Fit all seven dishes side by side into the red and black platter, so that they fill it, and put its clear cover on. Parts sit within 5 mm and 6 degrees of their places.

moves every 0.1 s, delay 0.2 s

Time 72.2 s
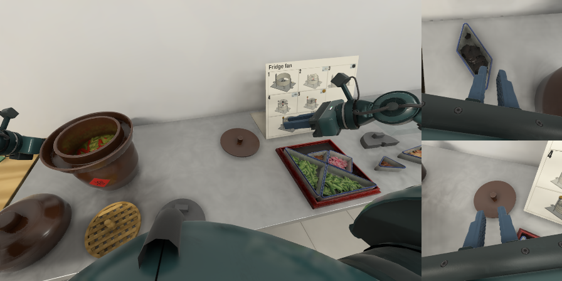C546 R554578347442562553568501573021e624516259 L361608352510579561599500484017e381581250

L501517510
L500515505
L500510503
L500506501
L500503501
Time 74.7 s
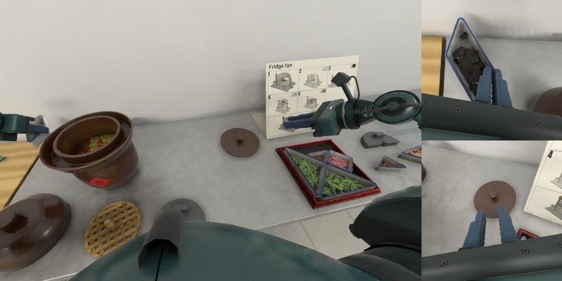C546 R554577347442562553568501573021e624516259 L352586353497579561600500505004e376571255

L473457489500485501500
L473457488500485500500
L474459489500486500500
L477463490500488501500
L483472492500491501500
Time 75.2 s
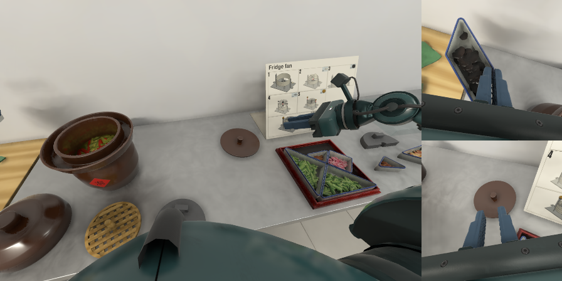C546 R554578347442562553568501573021e624516259 L337563347480579558595499533003e372560258

L489482495501494500500
L494492498
L498497499500499501500
hold
L501499500
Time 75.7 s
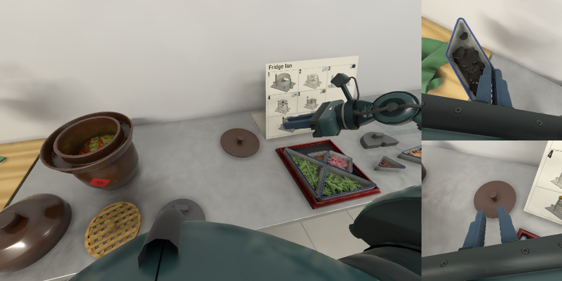C546 R554578347442562553568501573021e624516259 L330552345473579556590499544003e371555260

hold
B500499500
B499498500
B499496500
B499495500
B499493500
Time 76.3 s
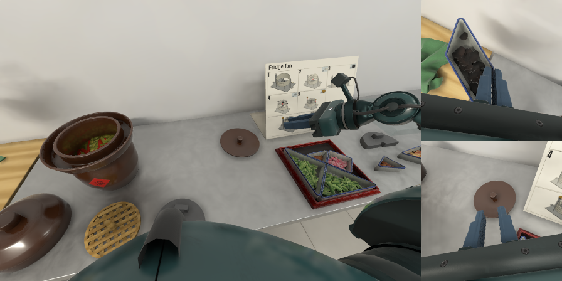C546 R554578347442562553568501573021e624516259 L330552345473579555590500544003e371555260

B499492500
B499490500
B498489500
B498487500
B497486500
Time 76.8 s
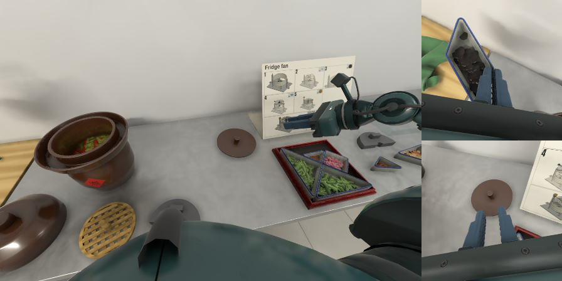C546 R554578347442562553568501573021e624516259 L330552345473579555590500544003e372555260

B497484500
B497483500
B497482500
B497481499
B497479499
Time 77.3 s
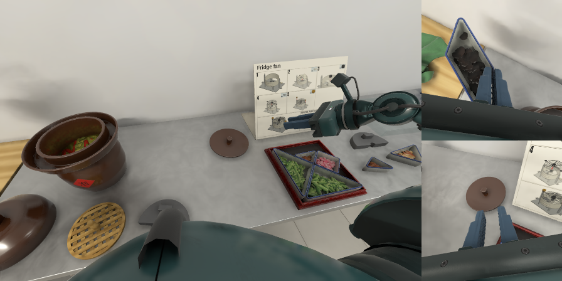C546 R554578347442562553568501573021e625516259 L330552345473579555590500544003e372555260

B496478500
B496476500
B496475500
B496474500
B496473500
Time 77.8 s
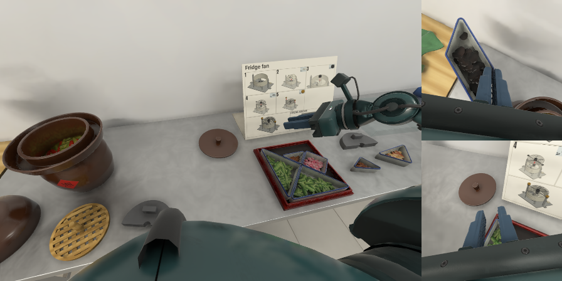C546 R554578347442562553568501573021e625516260 L330552345473579555590500544003e372555260

B495472500
B495471500
B495470500
B495468499
B494467499
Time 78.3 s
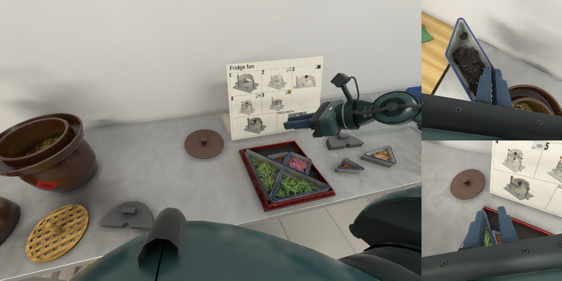C546 R554578347442562553568501573021e625516260 L330552345473579555590500544003e373555260

B494467500
B494466500
B495465500
B494464500
B494464500
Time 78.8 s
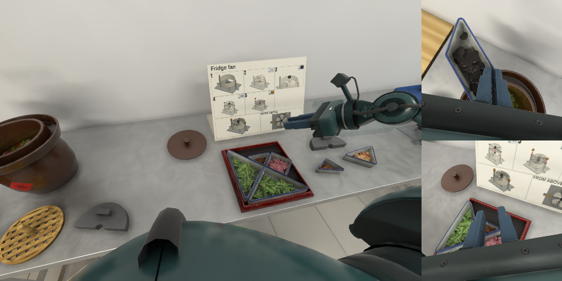C546 R554578347442562553568501573021e626516260 L331553345473579555590500544003e373555260

B494463499
B494462499
B494461500
B493461500
B493460500
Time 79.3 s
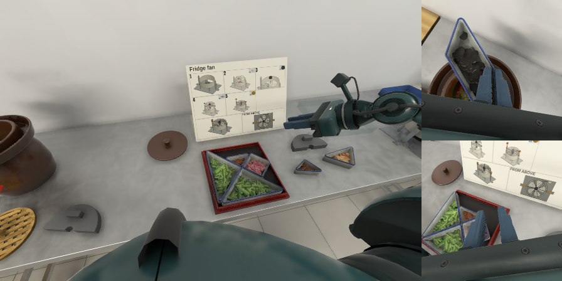C546 R554578347442562553568501573021e626516260 L330552345473579555590500544003e373555260

B493460500
B494460500
B493459499
B493458499
B493458500
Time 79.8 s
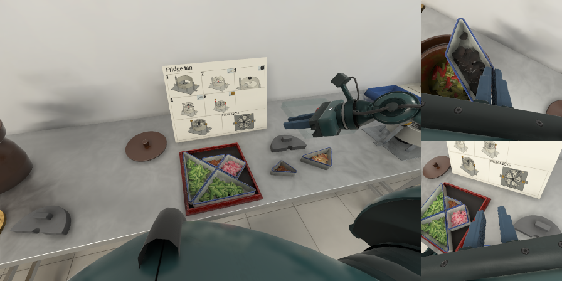C546 R554578347442562553568501573021e626516259 L330552345473579555590500544003e373555260

B493459500
B493459500
B493459499
B493458499
B493458500
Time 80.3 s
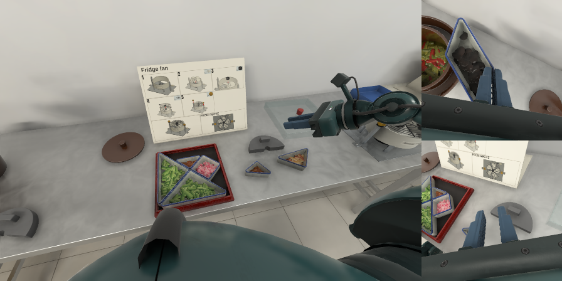C546 R554578347442562553568501573021e626516260 L330552345473579555590500544003e373555260

B494458500
B494459500
B493459500
B493460500
B493460499
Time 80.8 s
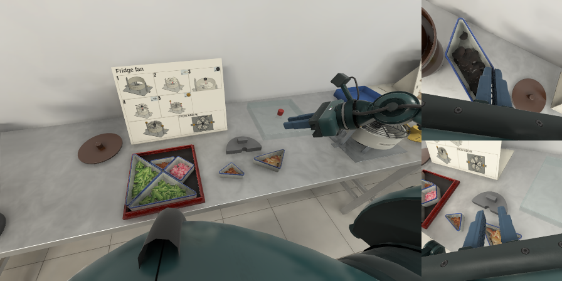C546 R554578347442562553568501573021e626516259 L330552345473579555590500544003e373555260

B493460499
B493460500
B494461500
B494461500
B494462499
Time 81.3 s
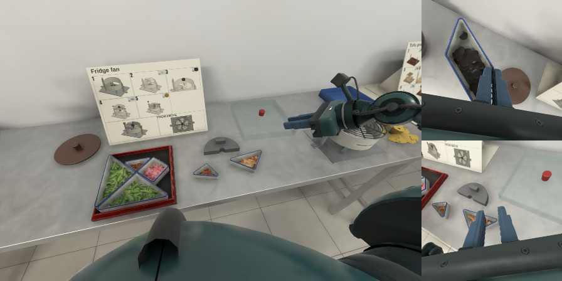C546 R554578347442562553568501573021e626516260 L330552345473579555590500544003e373555260

B494462500
B494463500
B494464500
B494465499
B494466499
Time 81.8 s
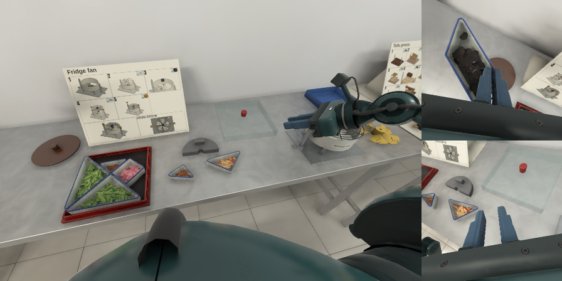C546 R554578347442562553568501573021e626516259 L330552345473579555590500544003e373555260

B494467500
B495468500
B495468500
B495469500
B495471500
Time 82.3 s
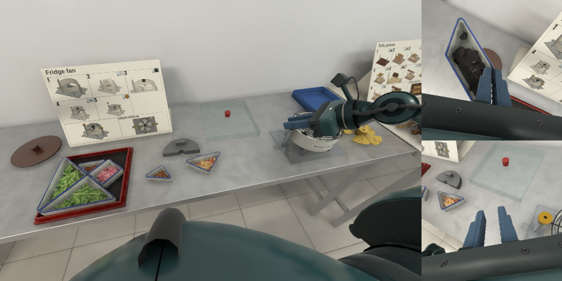C546 R554578347442562553568501573021e625516260 L330552345473579555590500544003e373555260

B495472500
B495473500
B496474499
B496475499
B496476500
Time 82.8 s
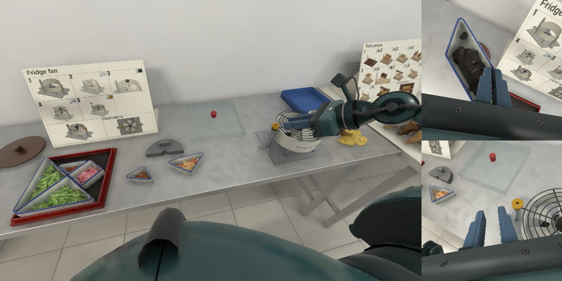C546 R554578347442562553568501573021e625516259 L330552345473579555590500544003e372555260

B496478500
B497479500
B497481500
B497482500
B497483500
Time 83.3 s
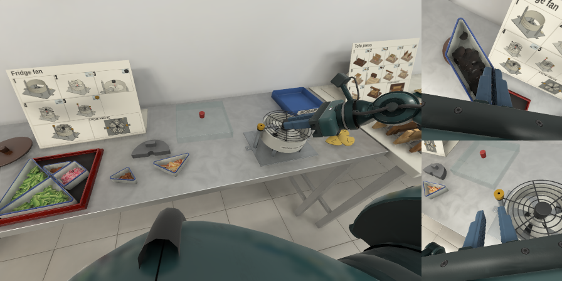C546 R554578347442562553568501573021e625516260 L330552345473579555590500544003e372555260

B497484500
B498486500
B498487500
B498489500
B498491500
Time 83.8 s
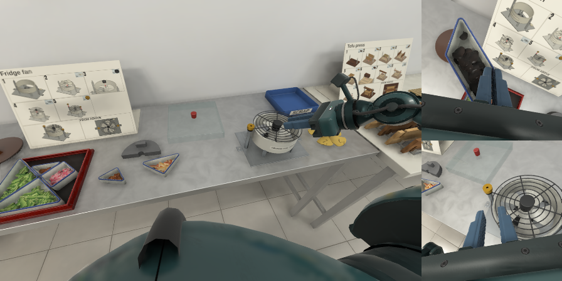C546 R554578347442562553568501573021e624516260 L330552345473579555590500544003e372555260

B499492500
B499493500
B499494500
hold
B500498500
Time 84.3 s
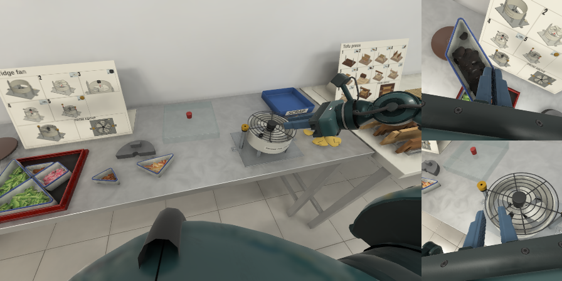C546 R554578347442562553568501573021e624516259 L330552345473579555590500544003e371555260

hold
hold
hold
hold
L502505500500498500500
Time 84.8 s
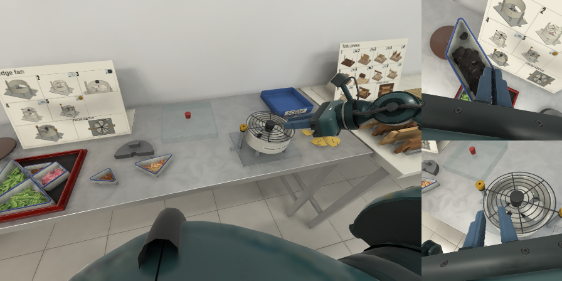C546 R554578347442562553568501573021e624516259 L330552345473579555590500544003e371555260

L506512500500495500500
L510524500500492501500
L513533499500489501500
L515539499500487500500e502520487
L517542500500485500500e502517488
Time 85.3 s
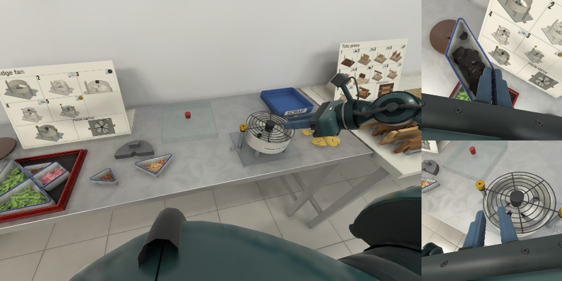C546 R554578347442562553568501573021e624516259 L334562345466578552584501554003e372562257

L517543500500485500500e501513489
L518544500500485500500e501510491
L518543499500485500500e499505493
L518543499500485500500e501505497
L517540498500486500500e503504501
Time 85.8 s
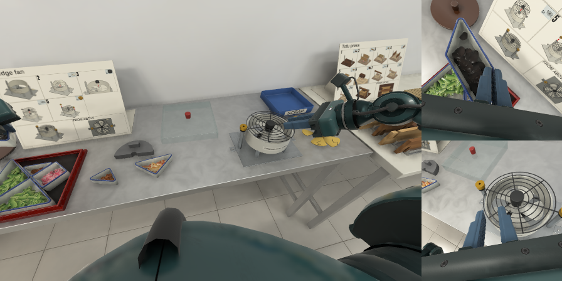C546 R554578347442562553568501573021e624516259 L344586344453579541566500575003e372568251

L516537499500487500500e503502504
L511527499500490500500e501499505
L507516500500494500500e500497504
L504506500e500497502
L501502499500499500500e500499501
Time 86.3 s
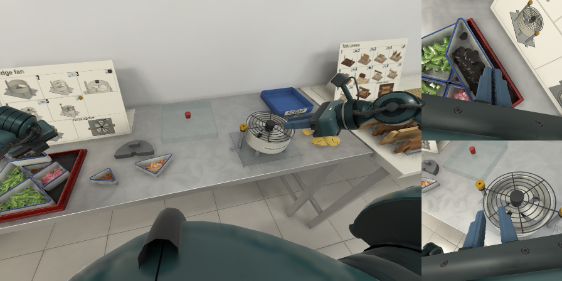C546 R554578347442562553568501573021e624516259 L351603344446579530549500587003e373569253

hold
hold
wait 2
L496500503
L492502506
L486504510
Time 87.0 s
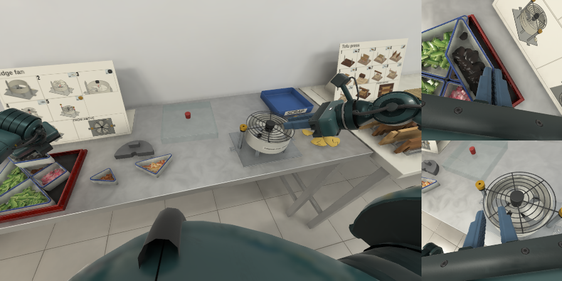C546 R554578347442562553568501573021e624516259 L351603344446579530548500588003e373569253

L482504512500501500500
L484503510
L490502508e501495507
L495501504e499495504
hold
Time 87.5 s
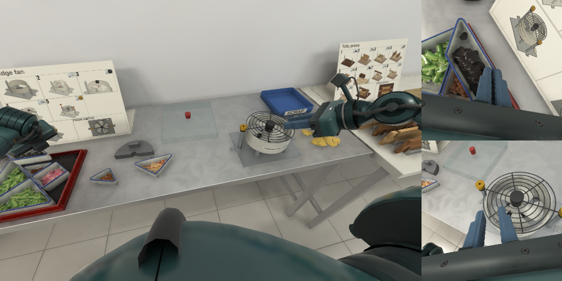C546 R554578347442562553568501573021e624516259 L343606349447579530549500587003e375567258

hold
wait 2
L500501500
L500502499
L500504499
L500504500
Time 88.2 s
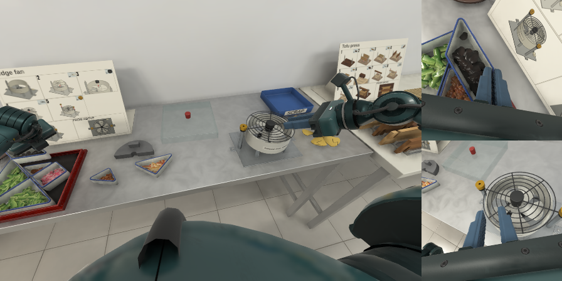C546 R554578347442562553568501573021e624516259 L342606350446579530549500587003e375567258

L500505500
L501505500
L500505500
L500505500
L500505500
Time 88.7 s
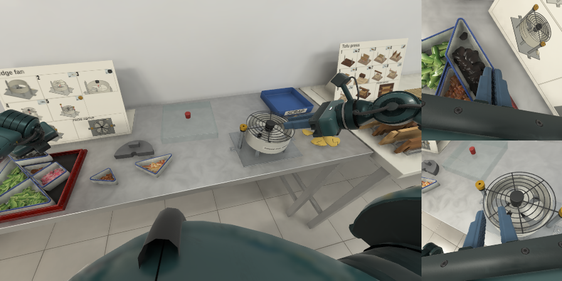C546 R554578347442562553568501573021e624516259 L342609350446579530549500587003e375568258

L500505500
L500505500
L500505500
L500505500e499498500
L500505500e498496500
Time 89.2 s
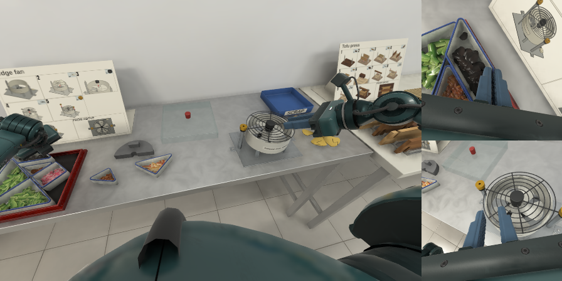C546 R554578347442562553568501573021e624516259 L342612350446579530549500587003e376569258

L500504499e498497500
L500505499e499499500
L499505500
L499505500
L500504500
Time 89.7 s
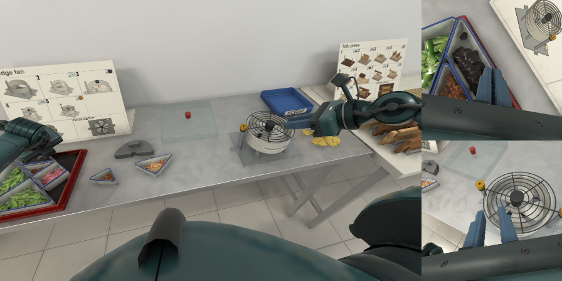C546 R554578347442562553568501573021e624516259 L342615350446579530549500587003e375568258

hold
hold
L500500500
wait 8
L500500500500500500510
L500500500500500500509
hold
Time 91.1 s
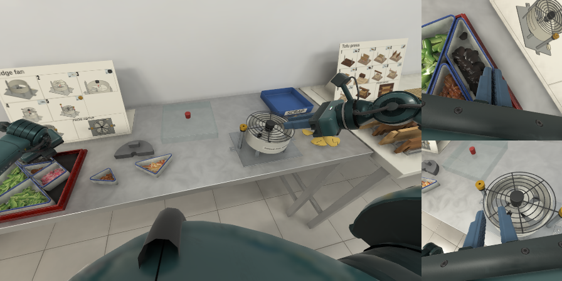C546 R554578347442562553568501573021e624516259 L342616350446579530549500587003e375568258

hold
L500499500
L500496500
L500491499
L501485499500501500500
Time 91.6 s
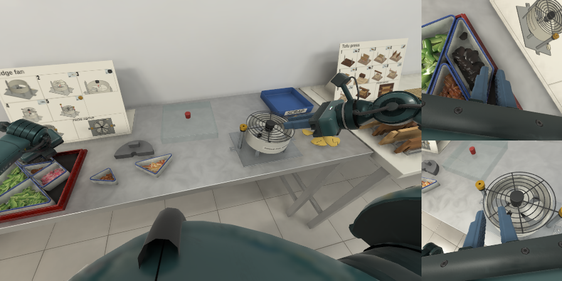C546 R554578347442562553568501573021e624516259 L342615350446579530549500587012e375568258

L504483500500504500500
L508486501500509500500
L512491500500513501500
L516496500501516501500
L519498500501518500500
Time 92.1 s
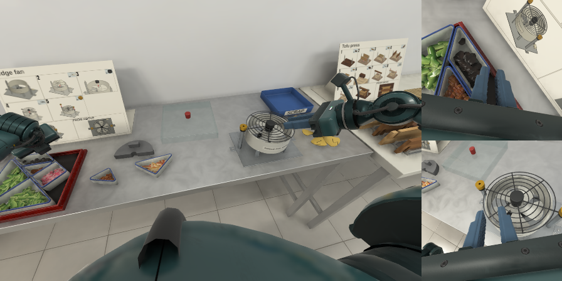C546 R554578347442562553568501573021e624516259 L345608350450578537559500581012e372565254

L519498500501519500500
L519498501500519501500
L519498500500518501500
L520499500501519500500
L520498499501519500500
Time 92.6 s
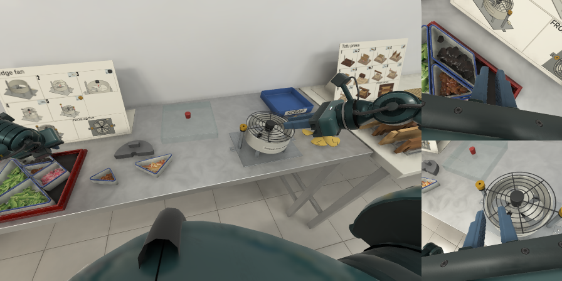C546 R554578347442562553568501573021e624516259 L355607350464577552583501556012e368564246

L520498499501519500500
L519498499501518500500
L519499499501518500500
L520499499501519500500
L521498499501519500500
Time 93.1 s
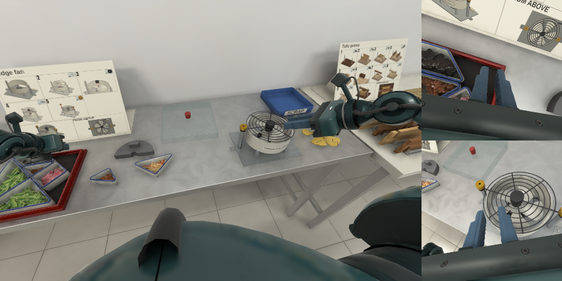C546 R554578347442562553568501573021e624516259 L366606349484576563597500524012e365561240

L521498498501519500500
L520498498501519500500
L520499498501519499500
L521499498501518499500
L521500497501518500500
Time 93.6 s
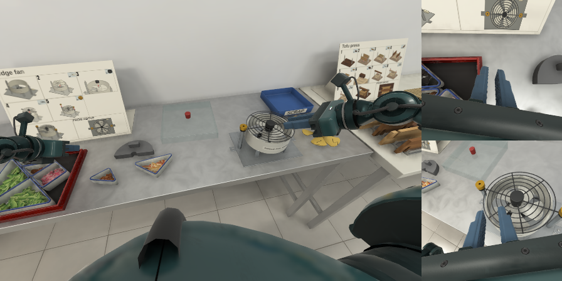C546 R554578347442562553568501573021e624516259 L377605348507575566599500489012e364559237

L522500497501519500503
L522501497500519500500
L522501497500519500500
L522500497501519499500
L522500497501519499500
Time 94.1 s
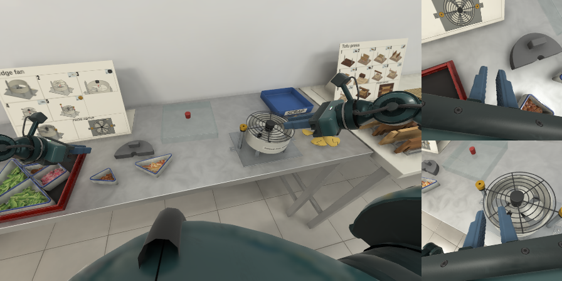C546 R554578347442562553568501573021e624516259 L389606346530574560590500456015e365560238

L522502496500519500500
L522501496500519500500
L522501496501519499500
L521501496501518499500
L521501495500518499500
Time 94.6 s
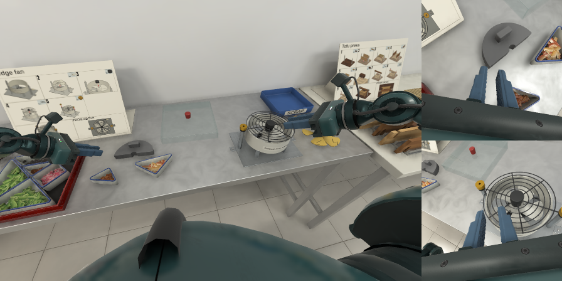C546 R554578347442562553568501573021e624516259 L401606344550573547569500427015e367563243

L521501495500519499500
L521501495500519499500
L521501495501519500500
L520501495501518500500
L520501495500518499500
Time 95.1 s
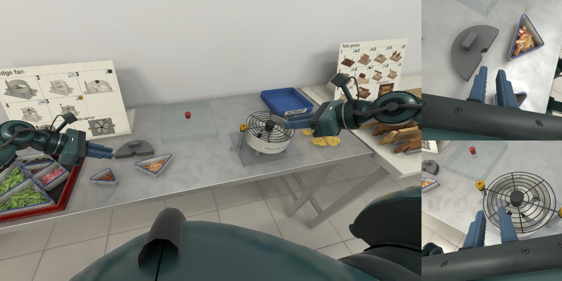C546 R554578347442562553568501573021e624516259 L412606341564572528540500408015e371566251

L520501495500519499500
L520501495500519499500
L520501495500518499500
L519501494500518499500
L519501494500519500500
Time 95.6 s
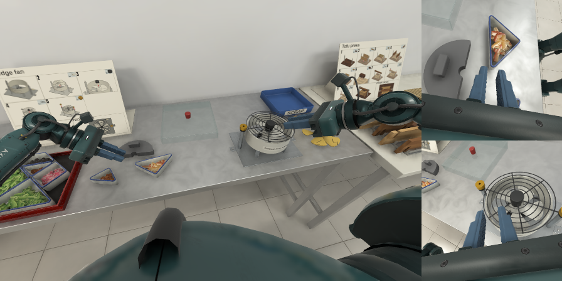C546 R554578347442562553568501573021e624516259 L423607338571571504506500400015e377568261

L519501494500519500500
L519501495500518499500
L518501495499518499500
L517501495499517499500
L514500496500515500500
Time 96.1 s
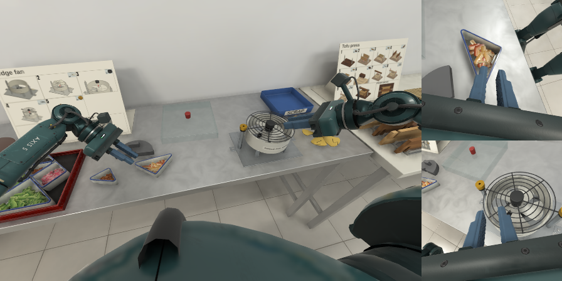C546 R554578347442562553568501573021e624516259 L433607335569570479472500404015e385568272

L509501497500510500500
L505500499500506500500
hold
hold
hold
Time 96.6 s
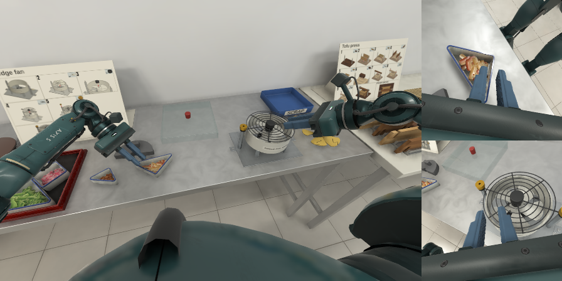C546 R554578347442562553568501573021e624516259 L437607334565569468456500410015e390567277

L503504497
L506508495
L508512494
L509515494
L508517495
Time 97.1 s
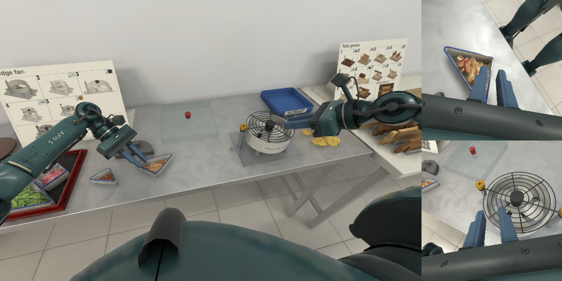C546 R554578347442562553568501573021e624516259 L439610332565569468456500410015e390569276

L506515497
L503511498
L502507499
hold
L500501500
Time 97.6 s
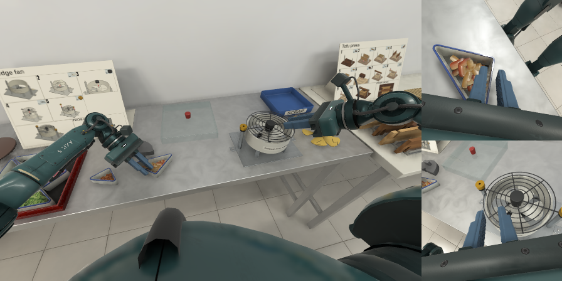C546 R554578347442562553568501573021e624516259 L442617331565569468456500410015e391572275

L500500500500500500484
hold
L500500500
hold
hold
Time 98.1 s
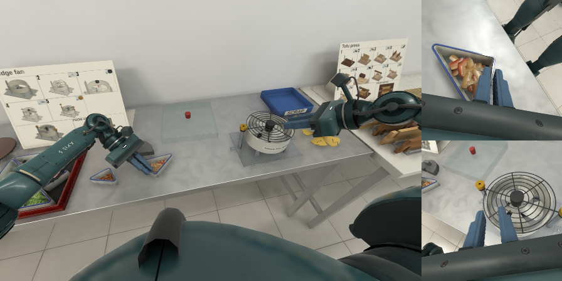C546 R554578347442562553568501573021e624516259 L442617331565569468456500410003e391572275

hold
L500494500501501500500
L500487501
L499476501
L499468501
L497468500500497500500
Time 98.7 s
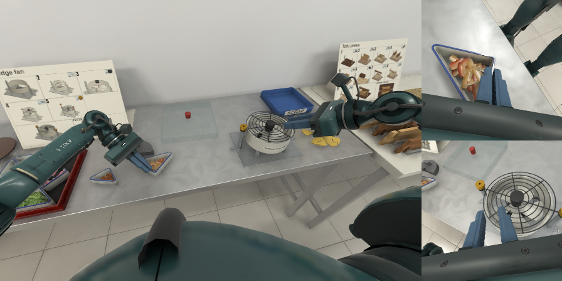C546 R554578347442562553568501573021e624516259 L442612331564570468455500411002e390570275

L495474500500493500500
L491484501500488500500
L488491502500484499500
L486496501500481499500
L485497502500481499500
